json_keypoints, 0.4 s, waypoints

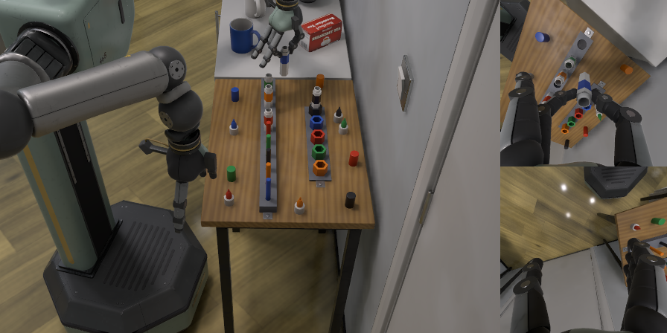R 418 -300 261, 0 0 -100, 0 100 0, 126, tips 0 -75 145, 23 74 147, 0 74 147, -23 74 147. L 473 341 186, -1 0 -100, 73 69 -1, 16, tips 0 18 144, 23 -85 143, 0 -15 146, -23 -84 143. Base. Camera 735 -1008 1156, -18 66 -73, 97 25 -1
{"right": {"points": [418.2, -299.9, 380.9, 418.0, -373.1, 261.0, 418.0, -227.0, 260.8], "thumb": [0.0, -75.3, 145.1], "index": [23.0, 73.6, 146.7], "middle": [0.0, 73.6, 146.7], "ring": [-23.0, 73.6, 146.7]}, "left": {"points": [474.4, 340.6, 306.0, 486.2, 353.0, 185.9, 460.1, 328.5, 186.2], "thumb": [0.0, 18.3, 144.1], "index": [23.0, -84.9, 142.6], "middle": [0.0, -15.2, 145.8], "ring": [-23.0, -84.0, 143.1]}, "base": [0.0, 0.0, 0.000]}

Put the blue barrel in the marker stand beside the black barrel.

{"right": {"points": [418.2, -300.2, 381.0, 418.0, -373.3, 261.0, 418.1, -227.2, 261.0]}, "left": {"points": [577.6, 259.4, 280.2, 584.8, 266.8, 160.1, 569.3, 252.2, 160.2], "thumb": [0.0, 0.7, 136.5], "index": [23.0, -88.8, 139.8], "middle": [0.0, 10.9, 133.1], "ring": [-23.0, -88.7, 139.9]}}
